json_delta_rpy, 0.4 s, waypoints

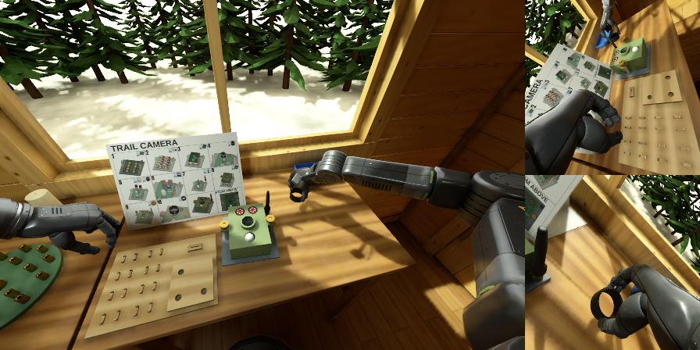R 538 -261 62, 0 0 -100, 98 20 0, 49, tips 15 13 124, 24 77 125, 6 77 125, -10 40 58, -21 40 53. L 379 289 172, 0 1 -100, -51 86 1, 13, tips 15 -33 125, 24 -61 126, 7 -61 126, -10 -41 66, -22 -39 59. Base. Camera 96 -19 563, 74 -17 -65, -22 -98 1

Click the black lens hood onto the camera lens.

{"right": {"position": {"x": -26.7, "y": 55.5, "z": 92.6}, "rotation": {"roll": 0.0, "pitch": 0.1, "yaw": -0.4}, "grip": 0.36, "thumb": {"thumb_x": 2.2, "thumb_y": 31.2, "thumb_z": -7.2}, "index": {"index_x": -1.9, "index_y": -16.4, "index_z": -3.1}, "middle": {"middle_x": -0.2, "middle_y": -16.4, "middle_z": -4.3}, "ring": {"ring_x": -0.1, "ring_y": 0.8, "ring_z": -1.3}, "little": {"little_x": 0.5, "little_y": 0.0, "little_z": -0.1}}, "left": {"position": {"x": 0.4, "y": 0.7, "z": 0.0}, "rotation": {"roll": 0.1, "pitch": -0.2, "yaw": 0.0}, "thumb": {"thumb_x": 0.1, "thumb_y": -0.1, "thumb_z": 0.0}, "middle": {"middle_x": 0.0, "middle_y": 0.1, "middle_z": 0.0}, "ring": {"ring_x": 0.0, "ring_y": -0.1, "ring_z": -0.6}, "little": {"little_x": 0.2, "little_y": 0.0, "little_z": 0.0}}, "base": {"forward": -0.3, "left": 0.2, "turn_left": 0.0}}
